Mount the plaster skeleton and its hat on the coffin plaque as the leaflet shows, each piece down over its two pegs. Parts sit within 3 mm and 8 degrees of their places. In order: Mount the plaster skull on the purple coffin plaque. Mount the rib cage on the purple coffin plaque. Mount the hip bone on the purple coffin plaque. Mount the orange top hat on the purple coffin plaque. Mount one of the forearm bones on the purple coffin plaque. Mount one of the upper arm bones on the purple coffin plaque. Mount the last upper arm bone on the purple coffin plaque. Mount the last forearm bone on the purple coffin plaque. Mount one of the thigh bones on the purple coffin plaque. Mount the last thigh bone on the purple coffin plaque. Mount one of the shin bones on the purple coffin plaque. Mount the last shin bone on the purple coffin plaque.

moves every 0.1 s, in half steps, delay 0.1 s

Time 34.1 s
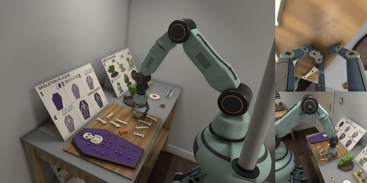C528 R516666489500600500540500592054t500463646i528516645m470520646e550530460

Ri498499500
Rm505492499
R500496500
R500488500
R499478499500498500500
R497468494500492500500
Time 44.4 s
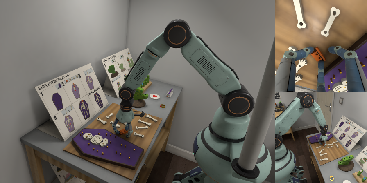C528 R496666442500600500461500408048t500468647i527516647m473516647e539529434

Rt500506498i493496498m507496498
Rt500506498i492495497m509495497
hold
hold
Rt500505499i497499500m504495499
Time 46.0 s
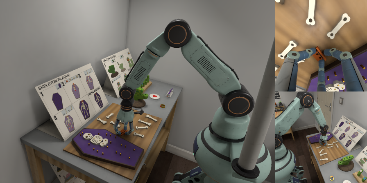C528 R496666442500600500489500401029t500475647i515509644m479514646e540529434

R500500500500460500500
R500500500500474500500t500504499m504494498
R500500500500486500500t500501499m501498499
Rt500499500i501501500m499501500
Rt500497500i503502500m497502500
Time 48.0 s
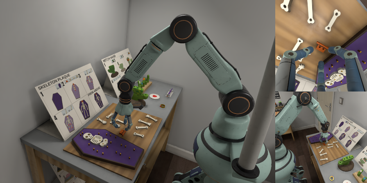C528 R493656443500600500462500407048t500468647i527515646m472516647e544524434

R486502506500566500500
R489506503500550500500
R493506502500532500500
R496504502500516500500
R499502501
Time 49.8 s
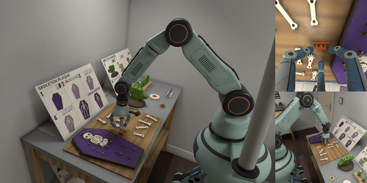C528 R490660444500600500423500436048t500468647i527515646m472516647e540528434

R499510501
R500510500
R500510500
R500510500
R500510500
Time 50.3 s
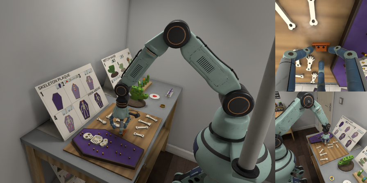C528 R490663444500600500423500436048t500468647i527515646m472516647e539529435

R500510500
R500512500
R500510500
R500508500
hold
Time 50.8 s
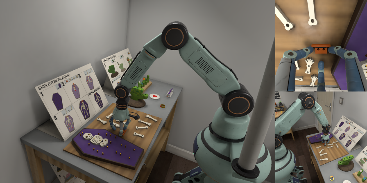C528 R490666444500600500423500436048t500468647i527515646m472516647e538531435

hold
Rt500506500i496497500m505497500
Rt500502500i499499500m501499500
Rt500505498i494497498m506496498
Rt500507498i491495497m510494497
hold
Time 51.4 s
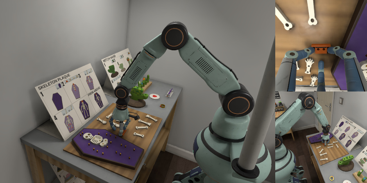C528 R490666444500600500423500436042t500471646i524514646m474515646e538531435

hold
Rt500506498i495495498m503498499
Ri495494498m502499499
Rm502499500
Ri496493498
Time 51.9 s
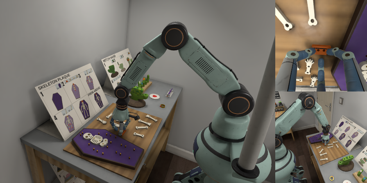C528 R490666444500600500423500436030t500474646i520514645m483509643e537532435

hold
hold
R500492500
R499482499
R494472497
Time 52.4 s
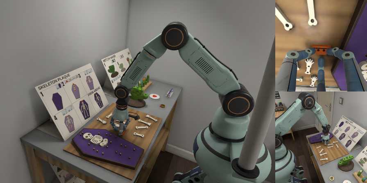C528 R490666444500600500423500436029t500474646i520514645m485509644e538531435

R483464495
R453458486
R423460476501498499500i496492498
R395468469
R376478462500498500500
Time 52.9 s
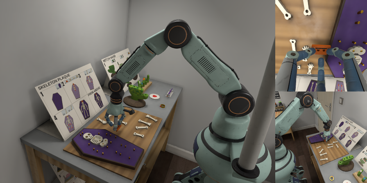C528 R480656441500600500424500435029t500474646i520513645m485509644e538530432

R372492461499496501500
R373504462
R389510466500498500500
R412514474
R444514483500498503500
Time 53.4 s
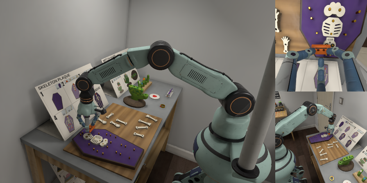C528 R447654431502600500425501434029t500474646i521513646m485509644e524553426

R474512492
R490506499
R496504502
hold
hold
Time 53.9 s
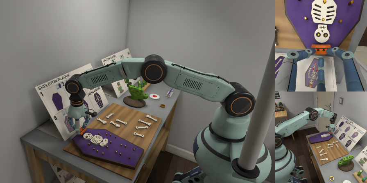C528 R439656429501600500426501433029t500474646i521513646m485509644e520565424

hold
hold
hold
R500502500500504500500
R500508500501510501500
R500510500501512501500
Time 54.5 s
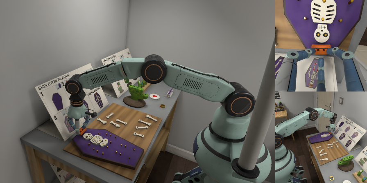C528 R439657429500600500424500435029t500474646i521513646m485509644e520565424

R500508500
R500508500
R500508500
R500506500
R500506500
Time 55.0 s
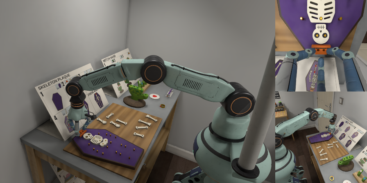C528 R439659429500600501422500438029t500474646i521513646m485509644e520566424

R500508500
R500510500
R500508500
R500504500
R500502500
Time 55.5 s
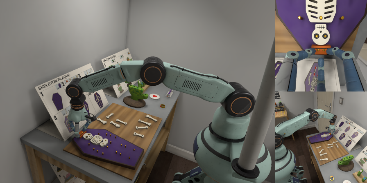C528 R439661429500600501422500438029t500474646i521513646m485509644e520567424

hold
hold
Rt500503500i498496499
R500500500t500501500i499500500
Rt500498500i502501500m498501500
R499500501i502501500
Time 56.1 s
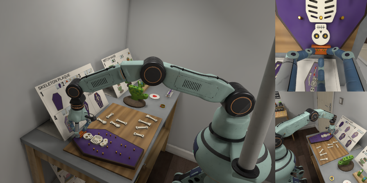C528 R439661429500600501422500438030t500474646i521513646m485509644e520567424

Rm498501500
Rt500499500
Ri501500500
Rt500501500
R500498500
R500490500
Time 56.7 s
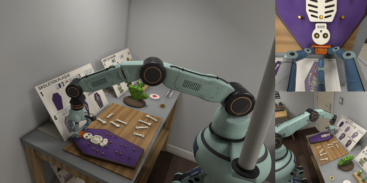C528 R438661429500600501422500438034t500472646i523514646m483510644e520567424

R500482500500500503500
R503472506502504513500m496502501
R510464515502508524500t500503501i497498501m497502503
R525460535501520537500t500502500i498498500m499501502
R539466554501532545500t500503500i498498500m499501501
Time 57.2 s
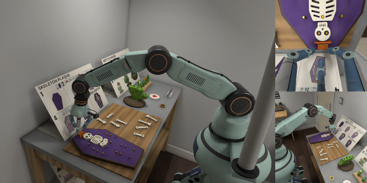C528 R440654431486599502419490442034t500474647i523514647m480512646e523555425

R553478575497542541500t500503499i497498499m503498499
R564494595492552531500t500501500i499500500m499500500
R563516605486558503500t500501499i497499499m502499499
R556532601480558472500t500499501i500500501m499501501
R542540581481546457500m499501501
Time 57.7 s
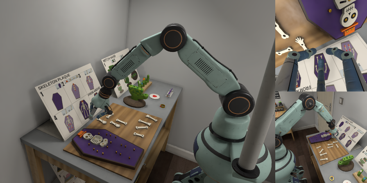C528 R455652455468595508406470485030t500477646i520512646m481511645e536533435

R527538556482530452500
R513530529488516464500
R506520511494508480500
R501510501498502493500
hold
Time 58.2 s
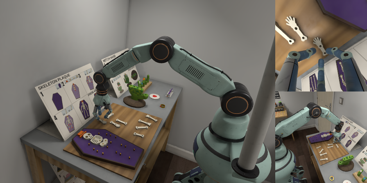C528 R461660466499600500400499508032t500476647i520512647m480512647e530549444

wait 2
R500502500
R501506499
R501510499
R500510500
R500508500499500499500
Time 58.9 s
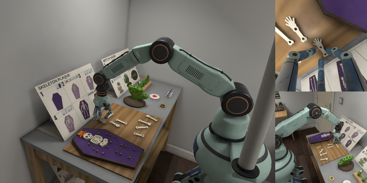C528 R461662466499600500400499508032t500476647i520512647m480512647e529550444

R500508500
R500510500
R500510500
R500510500
R503512500
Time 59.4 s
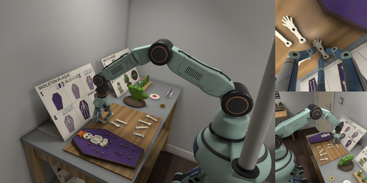C528 R461664466500600499400500508032t500476647i520512647m480512647e529552444

R503510500
R500506500
Rt500503500i497498500m502499500
R500504500t500506500i495497500m504498500
hold
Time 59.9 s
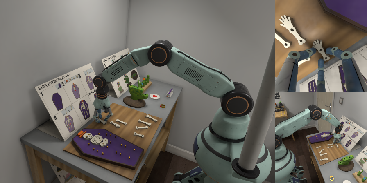C528 R461666466500600499400500508031t500476647i520512647m480512647e528553445

Rt500506499i494497499m504498500
R501506501501500499500t500506500i494497499m504498500
Rt500505500i494497499m504498500
Rt500505500m504497500
Rt500499500i498499500m504497500
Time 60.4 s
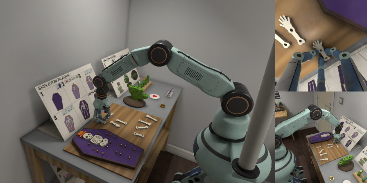C528 R461666466500600500400500508019t500485647i518510647m486508647e528553444

Rm504497500
Rm505498500
Rm505498500
Rm505498499
Rm505497499
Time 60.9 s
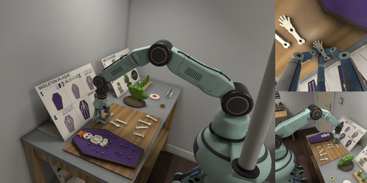C528 R461666466500600500400500508015t500484647i518510647m491505647e528553444

Rt500505498i493497497m505498497
Rt500508496i488494494m508496494
Rt500510495i485492492m511494492
hold
Ri486493494
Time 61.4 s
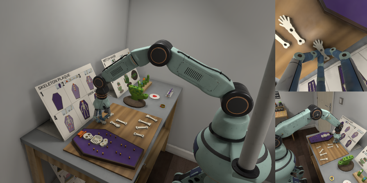C528 R461666466500600500400500508007t500489645i517509646m495501645e528553445

hold
hold
R501494501
R503484500
R501470493500498500500
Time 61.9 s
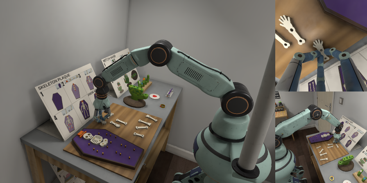C528 R461666466500600500400500508007t500489644i516509646m495500645e528553444

R502462480
R507458455500494500500
R512460426501490499500
R516466399501488499500
R520474378499486499500
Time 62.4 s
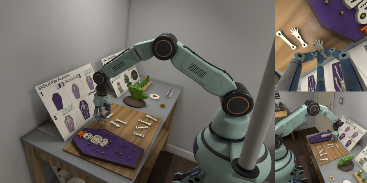C528 R463656456500600500400500503007t500489645i516509646m495500645e531543439

R521486371499484499500
R522496372500484500500
R521504371500484500500
R520508375499484499500
R517510392499486499500
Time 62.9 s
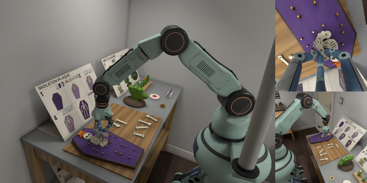C528 R468653421500600501401500488007t500489645i516509646m495500645e534533421

R515512415499490499500
R510512446499494499500
R505510474499496499500
R503508491
hold
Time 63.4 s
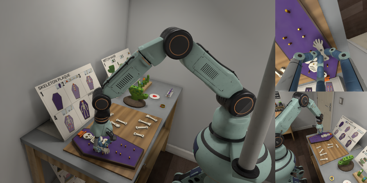C528 R472656401501600501402501480007t500489645i516509646m495500645e534534412

R500502500
hold
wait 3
R500500500499500501500
R499504499497498503500
R497506500496498504500
